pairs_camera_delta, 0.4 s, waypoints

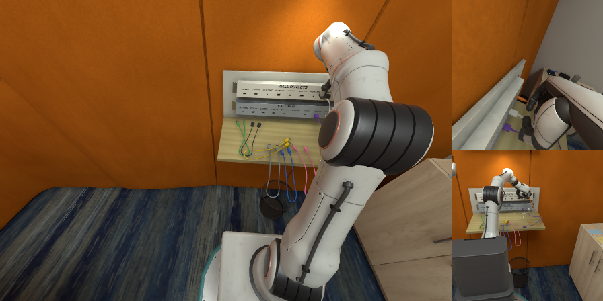R 482 -236 694, 7 44 90, 100 3 -9, 4, tips 24 48 154, 25 85 157, 9 62 105, -14 57 93, -31 56 85. Base. Camera 1418, 0 -67 -74

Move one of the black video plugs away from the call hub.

position x=-101 y=+63 z=-45 rotation rx=-4.1 ry=-0.4 rz=-0.9 grip=+1 thumb thumb_x=+0 thumb_y=+0 thumb_z=+0 index index_x=+0 index_y=+0 index_z=+0 middle middle_x=+0 middle_y=+0 middle_z=+0 ring ring_x=+0 ring_y=+0 ring_z=+0 little little_x=+0 little_y=+0 little_z=+0 | base forward=+0 left=+0 turn_left=+0.0
